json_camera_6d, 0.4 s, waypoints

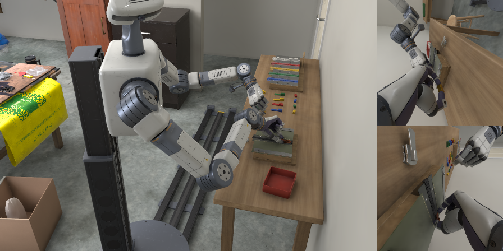R 390 55 1538, 74 65 15, 29 -51 81, 10, tips 14 29 125, 15 64 125, 6 44 74, -10 40 66, -21 39 59. L 361 -59 1697, 69 70 20, 29 -51 81, 8, tips 18 -31 107, 19 -63 109, 7 -45 63, -10 -43 56, -22 -42 50. Base. Camera 925, -1 -84 -54
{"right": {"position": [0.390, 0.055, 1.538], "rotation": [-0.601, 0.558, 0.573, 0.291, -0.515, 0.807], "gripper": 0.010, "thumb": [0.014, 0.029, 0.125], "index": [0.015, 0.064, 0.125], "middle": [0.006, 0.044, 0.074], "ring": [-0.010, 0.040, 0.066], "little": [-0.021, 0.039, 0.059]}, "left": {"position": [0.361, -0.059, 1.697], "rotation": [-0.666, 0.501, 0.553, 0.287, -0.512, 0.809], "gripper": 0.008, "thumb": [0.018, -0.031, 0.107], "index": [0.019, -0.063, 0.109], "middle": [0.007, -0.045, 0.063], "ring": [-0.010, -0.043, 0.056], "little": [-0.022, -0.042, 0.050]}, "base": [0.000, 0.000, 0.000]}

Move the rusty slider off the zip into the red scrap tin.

{"right": {"position": [0.390, 0.056, 1.538], "rotation": [-0.605, 0.556, 0.571, 0.292, -0.512, 0.808], "gripper": 0.002, "thumb": [0.015, 0.035, 0.125], "index": [0.015, 0.060, 0.125], "middle": [0.006, 0.043, 0.074], "ring": [-0.010, 0.040, 0.065], "little": [-0.021, 0.039, 0.059]}, "left": {"position": [0.360, -0.059, 1.697], "rotation": [-0.664, 0.501, 0.555, 0.287, -0.515, 0.808], "gripper": 0.000, "thumb": [0.019, -0.051, 0.095], "index": [0.022, -0.040, 0.093], "middle": [0.007, -0.045, 0.063], "ring": [-0.010, -0.043, 0.056], "little": [-0.021, -0.042, 0.051]}, "base": [0.000, 0.000, 0.000]}
